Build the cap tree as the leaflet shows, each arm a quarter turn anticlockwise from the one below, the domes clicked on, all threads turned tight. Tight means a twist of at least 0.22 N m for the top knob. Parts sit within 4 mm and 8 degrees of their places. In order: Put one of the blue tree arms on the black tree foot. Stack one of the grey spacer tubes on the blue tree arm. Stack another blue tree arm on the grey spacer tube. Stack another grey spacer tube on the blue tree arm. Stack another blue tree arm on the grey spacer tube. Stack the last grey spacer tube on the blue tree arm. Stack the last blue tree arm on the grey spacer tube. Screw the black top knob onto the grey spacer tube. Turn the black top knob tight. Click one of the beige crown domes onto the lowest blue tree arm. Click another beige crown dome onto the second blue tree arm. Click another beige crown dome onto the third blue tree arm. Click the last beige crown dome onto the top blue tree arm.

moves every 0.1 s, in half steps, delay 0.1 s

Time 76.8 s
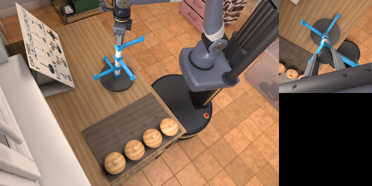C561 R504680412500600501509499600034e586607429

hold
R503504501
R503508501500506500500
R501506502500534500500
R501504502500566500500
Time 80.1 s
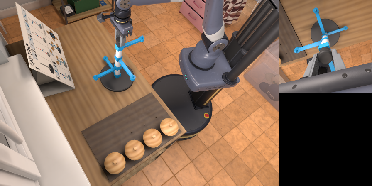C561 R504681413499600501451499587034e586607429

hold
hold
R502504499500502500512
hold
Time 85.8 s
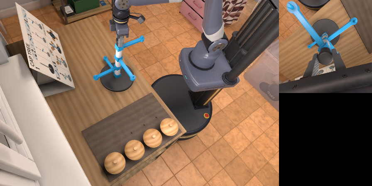C561 R504682412500600499515499401034e585608429

R503498501500614500500
R503498501500614500500
R503498501499616498500
R503498501499616498500
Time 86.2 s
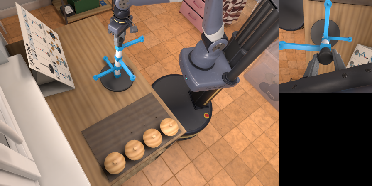C561 R504682413500600499427499431034e586607429

R503498501500616500500
R503498501500614500500
R503498501500616500500
R503498501500614500500
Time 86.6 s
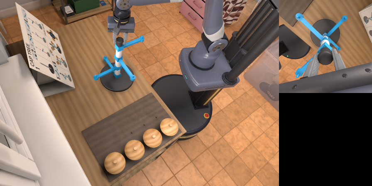C561 R504682413499600499400499500034e586607429

R503498501499614498500
R503498501499606498500
R503498501499592498500
R503498501499566498500
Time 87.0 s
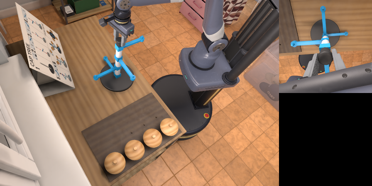C561 R504682413498600500440499580034e586607429

R503498501500530500500
hold
hold
R503498501499500498512
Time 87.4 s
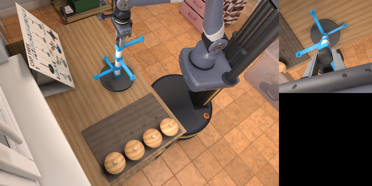C561 R504682413499600501458499591034e586607429

hold
hold
hold
R501500502500496500500
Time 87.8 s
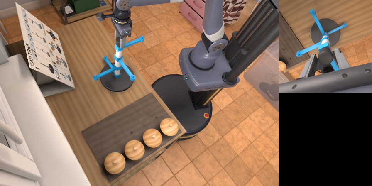C561 R504682412499600500458499591046e586607429

R501500502500468500500
R501498502500434500500
R502498499498408501500
R502498499498392501500
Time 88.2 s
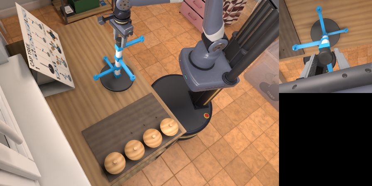C561 R504682412499600500431499572046e586607429

R501498502500386500500
R501498502500386500500
R501500502498386501500
R503500501498386501500
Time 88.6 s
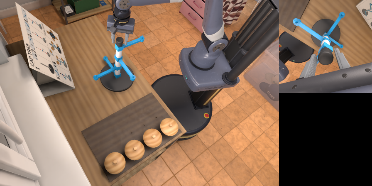C561 R504682412500600499400500495046e586607429

R503498501500386500500
R503498501500386500500
R501500502498386501500
R501500502498386501500
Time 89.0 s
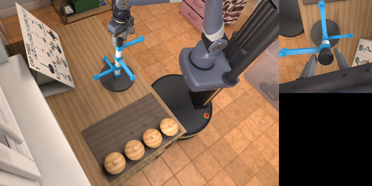C561 R504682412500600499438499421046e586608429

R501498502500386500500
R503498501500386500500
R503498501500386500500
R503498501500384500500
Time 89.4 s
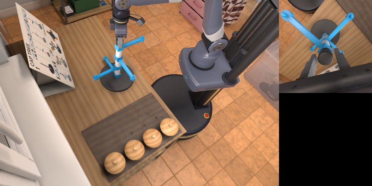C561 R504682412501600499519499402046e585608429

R501498502498384501500
R501500502498386501500
R501500502499386503500
R503498501501388502500
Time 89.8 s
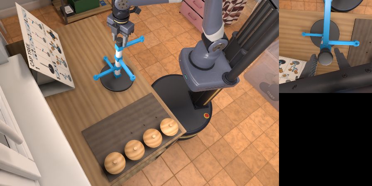C561 R504682412501600500592499461046e585608429

R503498501500386500500
R501498502500386500500
R501498502500386500500
R503498501500386500500
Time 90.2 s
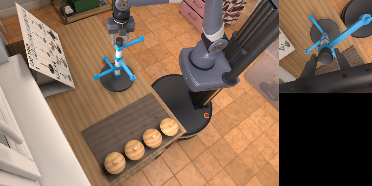C561 R504682412501600501590499543046e585608429

R501500502498384501500
R501500502498388501500
R501498502500402500500
R503498501500418500476
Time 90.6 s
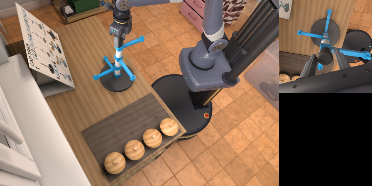C561 R504682412500600501538499593046e586608429

R501498502500452500500
R501498502
hold
hold
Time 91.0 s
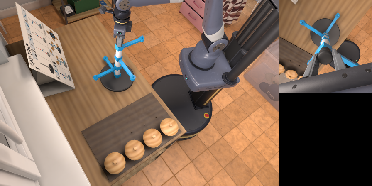C561 R504682412500600501509499600034e586608429

hold
R501500502498506501500
R501500502500534500500
R501500502500566500500
R501500502500590500500
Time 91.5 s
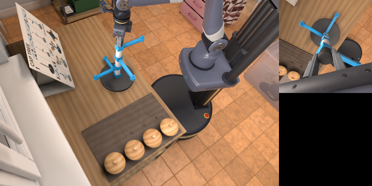C561 R504682412500600501520499598033e586608429

R501500502500608500500
R501500502500612500500
R501500502500614500500
R501500502502614499500
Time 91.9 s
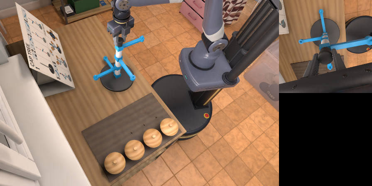C561 R504682412500600501587499549033e585608429

R504500503502614499500
R504500503500614500500
R504500503500614500500
R504500503501614497500
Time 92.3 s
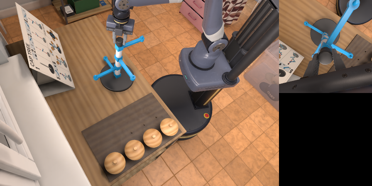C561 R504682412501600500597500476033e585608429

R504500503501616497500
R504500503499614498500
R504500503499614498500
R505500502499614498500
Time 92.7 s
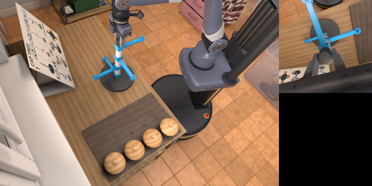C561 R504682412501600500545499411033e585608429

R505500502499614498500
R505500502499614498500
R504500500499612498500
R504500500499614498500
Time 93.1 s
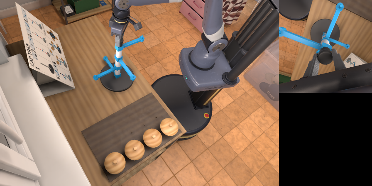C561 R504682413500600499462499408033e585608429

R504500500500614500500
R504500500500616500500
R504500500500616500500
R504500500499614498500
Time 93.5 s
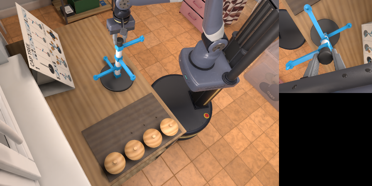C561 R504682413499600499402499479033e586607429

R504500500499614498500
R504500498499612498500
R502500499499612498500
R502500499499602498500
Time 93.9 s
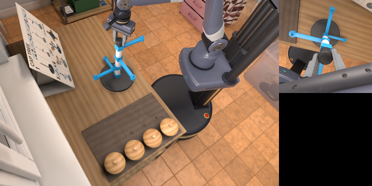C561 R504682413498600500414499551033e586607429

R502500499499580498500
R502500499499548498500
hold
hold
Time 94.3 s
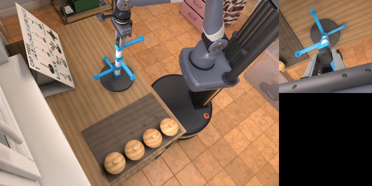C561 R504682413499600501458499591033e586607429

hold
R503500501500500500513
hold
hold
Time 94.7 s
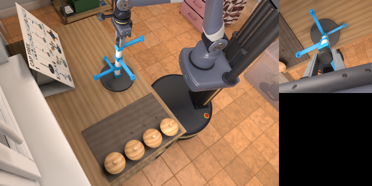C561 R505682412499600501458498591043e586607429

R501498502
R501498502499482498500
R501498502500450500500
R501500502498420501500
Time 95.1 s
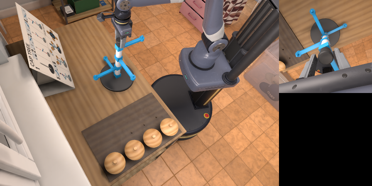C561 R504682412499600501453499588046e586607429

R503498501498400501500
R501498502500390500500
R500498500500388500500
R500500500500388500500
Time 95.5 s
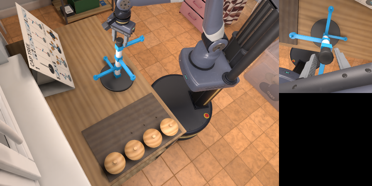C561 R504682413499600500407499537046e586607429

R503500501498386501500
R503498501498384501500
R501498502500386500500
R501500502500386500500
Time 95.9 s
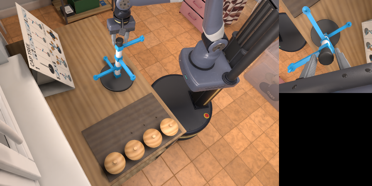C561 R504682412499600499411499454046e586607429

R503500501500386500500
R503498501500386500500
R501498502500386500500
R501498502500384500500
